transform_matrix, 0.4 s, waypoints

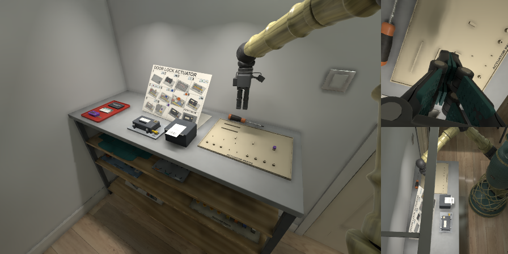R 774 -381 154, -19 0 -98, -84 52 16, 0. Base. Camera 137 -16 490, 82 -14 -55, -17 -98 0
matrix: -0.514 -0.837 -0.190 0.774 -0.852 0.523 0.001 -0.381 0.099 0.162 -0.982 0.154; gripper: 0.000
base: 0.000 0.000 0.000

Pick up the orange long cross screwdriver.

matrix: -0.533 -0.822 -0.203 0.793 -0.831 0.553 -0.058 -0.397 0.159 0.138 -0.978 0.136; gripper: 0.039
